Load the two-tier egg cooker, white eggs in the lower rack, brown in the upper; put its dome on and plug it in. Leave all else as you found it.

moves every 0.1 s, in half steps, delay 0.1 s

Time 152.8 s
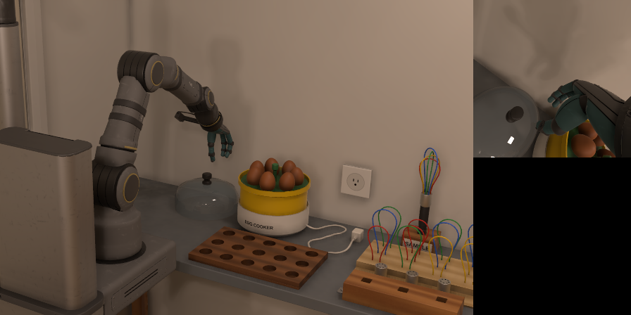C519 R489675749500600500557500582040t513513604i518566606m504566605e448594662

R481528506
R495514502
hold
hold
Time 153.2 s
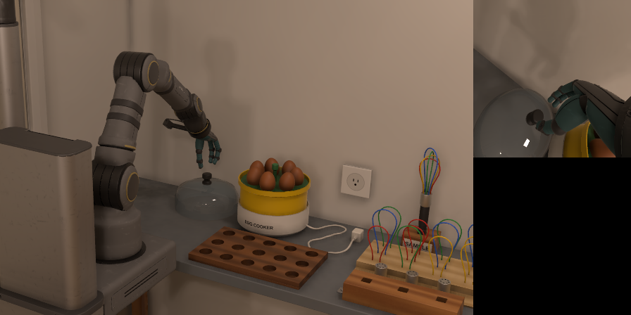C519 R485680750500600500556500583040t513513604i518566606m504566605e447595663

hold
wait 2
R500518500
R500536500t500503500i500496500m500497500
R501548498501498498500t500505500i500494500m500495500
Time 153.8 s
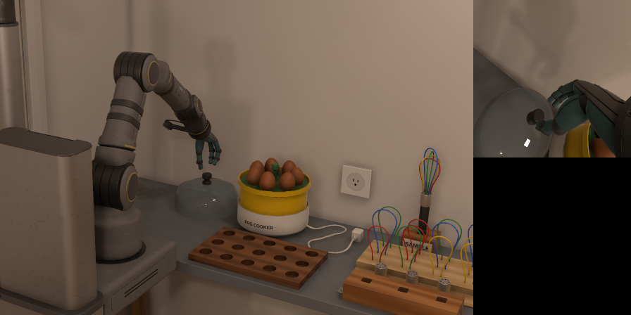C519 R484682750500600500556500583039t513513604i518565606m504565605e447596665

R501544498m500495500
R501530498t500504500i500494500m500495500
Rt500504500i500494500m500495500
Rt500504500i500494500m500495500
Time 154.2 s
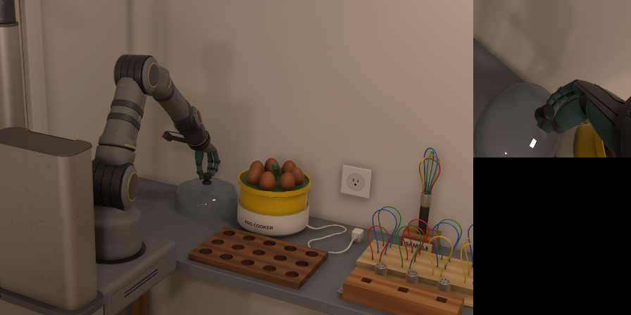C519 R484689750501600500556499583027t513518604i518558606m504559605e447597667

Rt500504500i500499500m500495500
Rt499502500m500495500
Rt500503499i500495499m500499499
Rt500509498i500491498m500497498
Rt501512497i499490497m500496498
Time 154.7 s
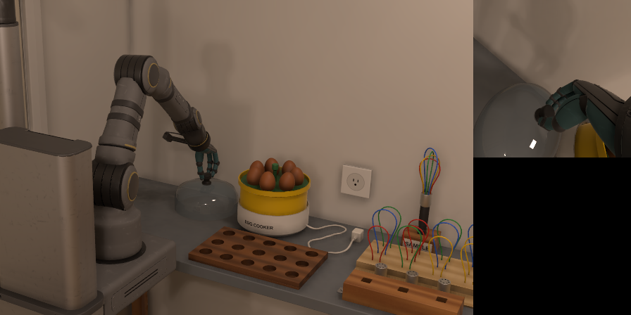C519 R484689750501600500556499583023t513520605i518555606m504556606e447597667

Ri499492498
Rt501512497i499492498
hold
R502494501
R502470501
R502440501e509482469
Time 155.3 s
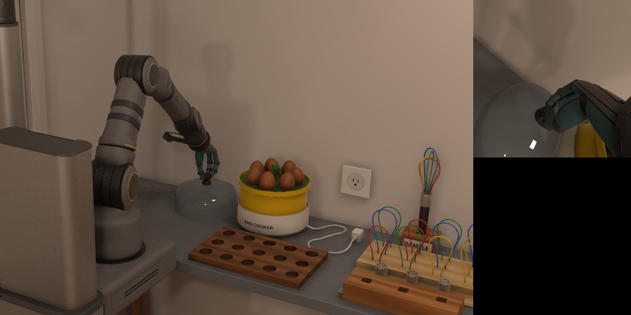C519 R484688750500600500556499583022t513521604i518554606m503555605e447597667

R501404498
R501380498t501512497i500491497m500496498
R501368498t501514496i500490497m500495498
R504366497t501516496i499489497
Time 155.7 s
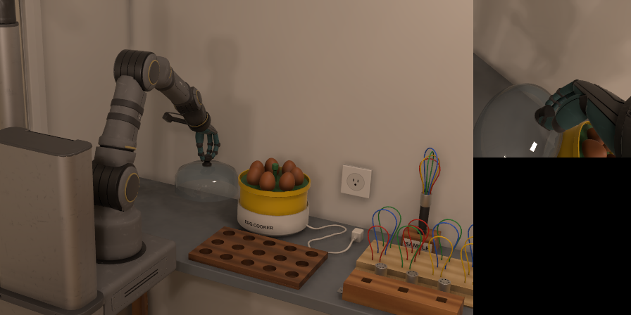C519 R484668750501600501556499583021t513521604i518554606m503555605e447592658

R514368491m500495498
R526374484i499489496
R550388472500504500500
R574410462500510500500
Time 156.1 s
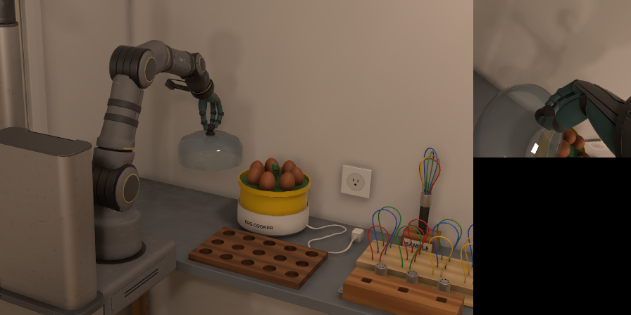C519 R489646748501600501556499583021t513521604i518554605m503555605e447589652

R596440449500514500500
R609466442499516502500
R615488438500516500500
R616502436500514500500
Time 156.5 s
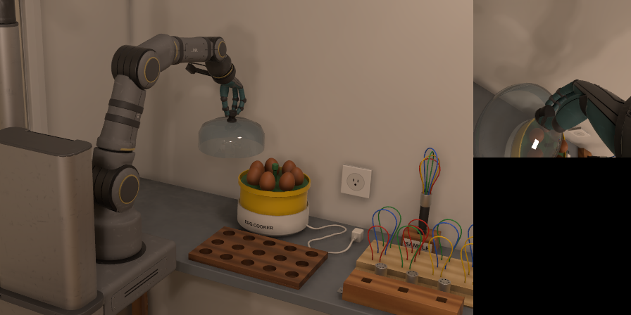C519 R506638738500600500563500577021t513521604i518554605m503555605e450589650

R616508436500514500500
R614508437500514500500
R596508449500512500500
R572506461501508498500
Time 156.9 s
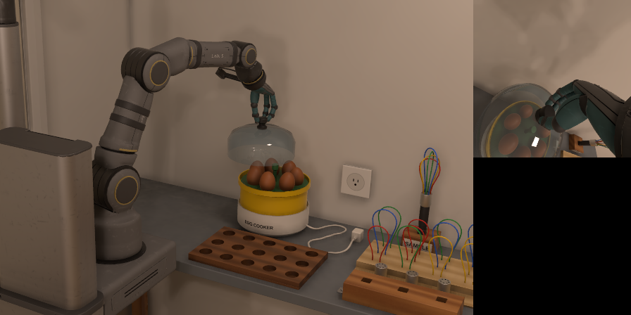C519 R526640727500600501570500572021t513521604i518554605m503555605e456591650

R541502476
R519500490500502500500
hold
hold
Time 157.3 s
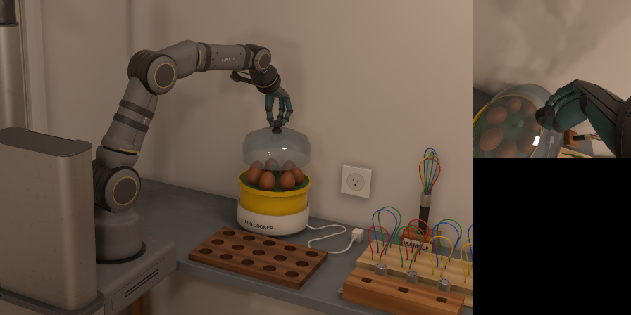C519 R532640724500600501571500570021t513521604i518554605m503555605e458592650

hold
hold
hold
R499518502498502499500
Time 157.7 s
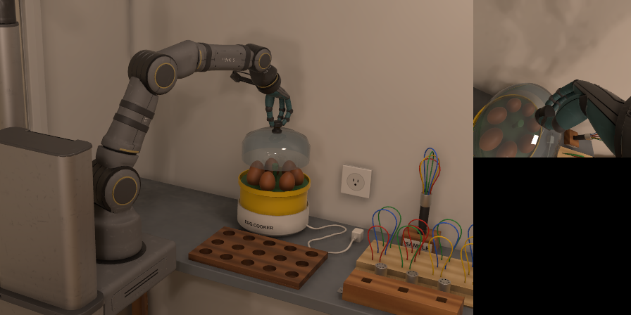C519 R532640724500600501571500570021t513521604i518554605m503555605e458592650

R498538504
R498556504
R500562504499500497500
R502554501
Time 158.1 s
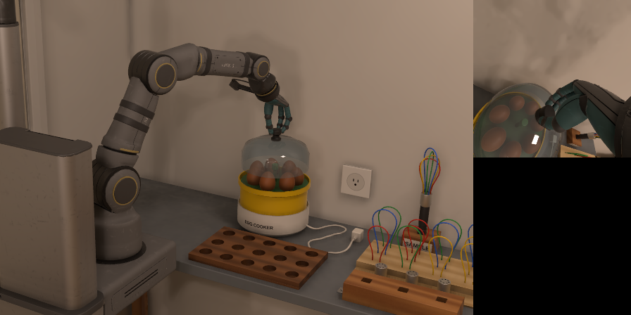C519 R531649725501600500572500570021t513521604i518554605m503555605e458592651

R500542500
R501530498
R500522500
Rt502517495m501495499
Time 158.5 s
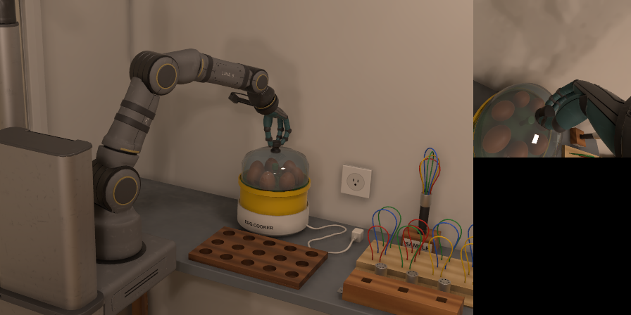C519 R531655725501600499572499570021t513521604i518554605m503555605e459593652

R500504500
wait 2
R500506500t503526491i499483494m501491497
R502510501t504535484i499477490m501488495
R502514501i498476490
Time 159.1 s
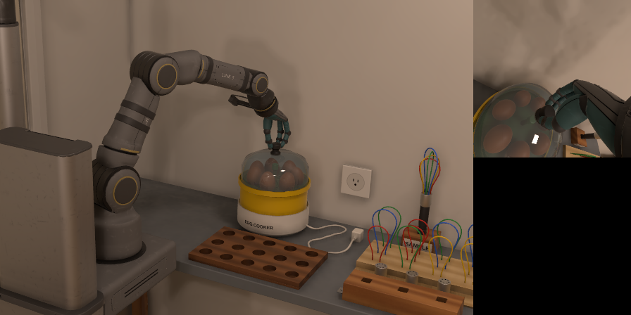C519 R531656725502600500572499570020t513522604i518553605m504555605e459593652

R502518501499500502500t505536483m500487495
R503522499i501476490
R501522498i498476489
R500520500
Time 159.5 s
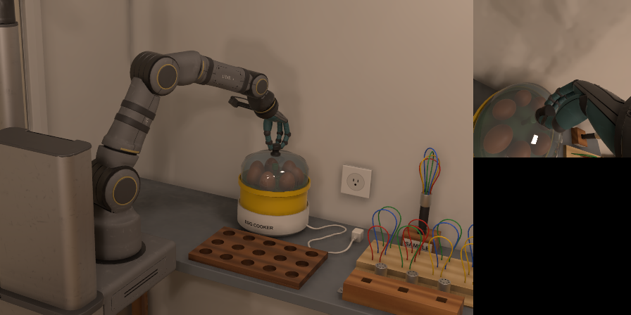C519 R532657725502600500572499570019t513522604i518553605m503555605e459593652

hold
R503520499
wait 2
R503510499
R503502499t503528489i501481492m501490496
R503500499t501510498i500493498m500496499
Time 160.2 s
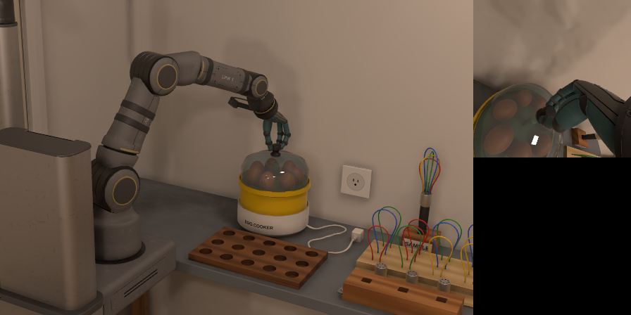C519 R531657725502600500571499570019t513522604i516553605m503555605e459593652

Rt500499500i499501500m500501500
Ri498502500
Rt500499500i499502500m500502500
Rt500499500i499502500m500502500
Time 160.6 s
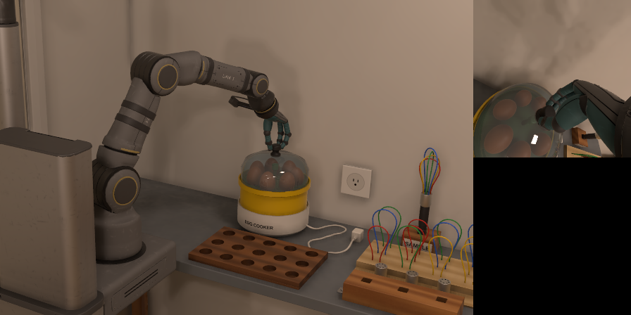C519 R531657725501600499572500570024t513520604i517556606m503557605e459593652

Rt500496500i499506500m500506500
Rt500492500i500510500m500509500
Rt500494500i501508500m501506500
Rt500497500i502504500
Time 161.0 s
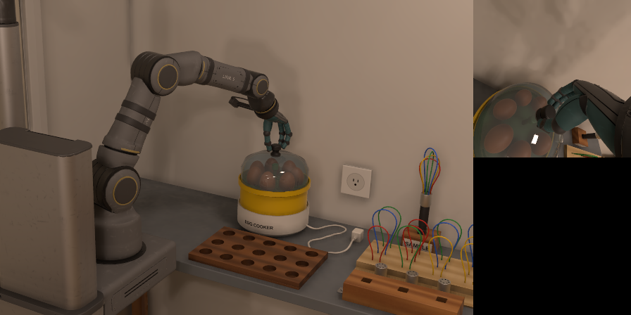C519 R532657725501600499572500570038t513514605i516565606m503564606e459593652

hold
Rt500501500i501499500
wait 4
R506472497
R514448491502502501500t500499500i500501500
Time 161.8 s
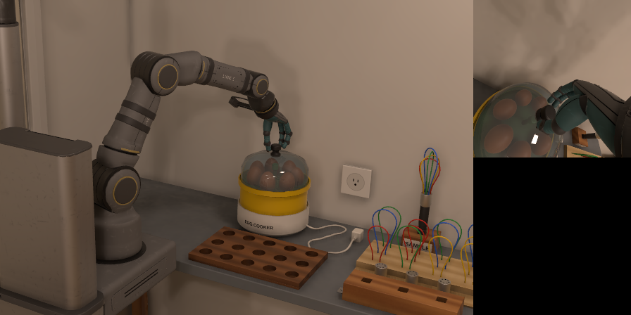C519 R532656725501600499572500570038t513514605i518565606m504565606e459593652

R526448484506510501500
R536470478510518503500
R542496475516528504500
R545510474518536505500
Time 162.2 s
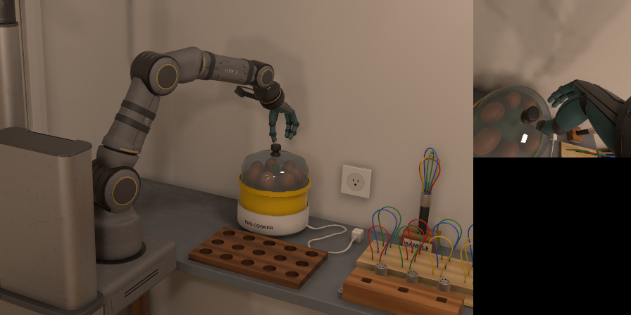C519 R537649722500600505578497563039t513513605i518565606m504565606e459592651

R550522469520540506500
R556528466521542507500
R560532461522540505500
R562532462522540505500
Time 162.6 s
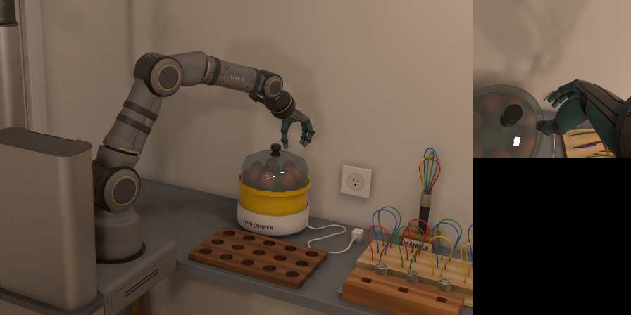C519 R547654716499598518591493541039t513513605i518565606m504565606e461593651

R560534461521540504500
R562534462521542504500
R560534461521542504500
R561534464522540505500
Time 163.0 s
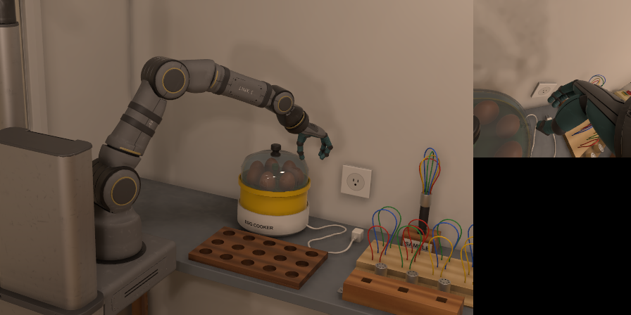C519 R558660710503595531599492515039t513513605i518565606m504565606e465596653

R560534463522540505500
R560534463522540505500
R552532469521540504500
R546534472521542504500
